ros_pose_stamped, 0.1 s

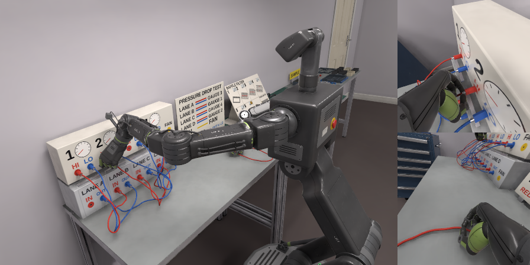R 392 -92 6, -42 19 -89, 41 91 0, 0, tips 18 38 107, 19 52 108, 7 45 63, -10 43 56, -22 42 51. L 617 515 172, 47 -22 -85, 1 -97 26, 0, tips 17 -40 104, 19 -55 108, 7 -45 62, -10 -43 56, -22 -42 51. Base. Camera -333 972 738, 62 -66 -42, -74 -66 -6
right_pose: {position: {x: 0.3919, y: -0.0921, z: 0.0057}, orientation: {x: -0.203, y: -0.950, z: -0.051, w: 0.233}}
right_gripper: {position: 0.0000}
right_thumb: {thumb_x: 0.0180, thumb_y: 0.0381, thumb_z: 0.1071}
right_index: {index_x: 0.0189, index_y: 0.0521, index_z: 0.1085}
right_middle: {middle_x: 0.0068, middle_y: 0.0449, middle_z: 0.0626}
right_ring: {ring_x: -0.0103, ring_y: 0.0429, ring_z: 0.0561}
right_little: {little_x: -0.0218, little_y: 0.0418, little_z: 0.0512}
left_pose: {position: {x: 0.6170, y: 0.5152, z: 0.1719}, orientation: {x: 0.962, y: 0.037, z: 0.239, w: 0.124}}
left_gripper: {position: 0.0000}
left_thumb: {thumb_x: 0.0168, thumb_y: -0.0398, thumb_z: 0.1045}
left_index: {index_x: 0.0187, index_y: -0.0552, index_z: 0.1077}
left_middle: {middle_x: 0.0066, middle_y: -0.0452, middle_z: 0.0624}
left_ring: {ring_x: -0.0100, ring_y: -0.0430, ring_z: 0.0558}
left_little: {little_x: -0.0219, little_y: -0.0420, little_z: 0.0510}
base: {forward: 0.0000, left: 0.0000, turn_left: 0.000}

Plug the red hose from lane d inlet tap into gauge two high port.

right_pose: {position: {x: 0.3917, y: -0.0661, z: 0.0056}, orientation: {x: -0.289, y: -0.928, z: -0.072, w: 0.224}}
right_thumb: {thumb_x: 0.0181, thumb_y: 0.0453, thumb_z: 0.1030}
right_index: {index_x: 0.0201, index_y: 0.0460, index_z: 0.1044}
right_ring: {ring_x: -0.0104, ring_y: 0.0434, ring_z: 0.0560}
right_little: {little_x: -0.0211, little_y: 0.0409, little_z: 0.0510}
left_pose: {position: {x: 0.6160, y: 0.5152, z: 0.1726}, orientation: {x: 0.962, y: 0.037, z: 0.240, w: 0.124}}
left_thumb: {thumb_x: 0.0187, thumb_y: -0.0503, thumb_z: 0.0988}
left_index: {index_x: 0.0216, index_y: -0.0430, index_z: 0.1001}
left_middle: {middle_x: 0.0066, middle_y: -0.0453, middle_z: 0.0624}
left_ring: {ring_x: -0.0101, ring_y: -0.0432, ring_z: 0.0554}
left_little: {little_x: -0.0215, little_y: -0.0420, little_z: 0.0512}
